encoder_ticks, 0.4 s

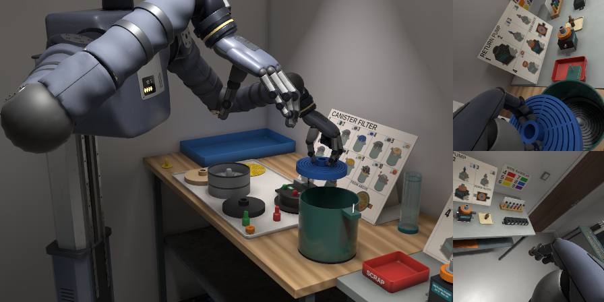R joints 75 68 -43 129 -105 99 -127, 448 -278 1361, 0 0 -100, 100 0 0, 96, tips 15 -12 123, 21 106 124, 4 106 125, -13 107 122, -28 104 102. L joints 12 48 -16 121 33 -81 31, 484 301 1098, -4 4 -100, -100 3 4, 27, tips 15 -24 124, 24 -65 126, 6 -67 125, -10 -42 56, -22 -41 51. Torso joints 923. Base. Camera 667 -1116 1578, -29 91 -31, 95 31 -1
2900,2818,1560,3517,848,3172,598,96,15,-12,123,21,106,124,4,106,125,-13,107,122,-28,104,102,2181,2595,1867,3422,2428,1131,2396,27,15,-24,124,24,-65,126,6,-67,125,-10,-42,56,-22,-41,51,923,0,0,2048

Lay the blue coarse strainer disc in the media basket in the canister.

2901,2818,1560,3519,849,3173,599,96,15,-12,123,21,106,124,4,106,125,-13,107,122,-28,104,102,2252,2508,1772,3346,2372,1153,2358,12,17,-39,121,23,-57,123,6,-60,123,-10,-42,56,-21,-41,52,923,0,0,2048
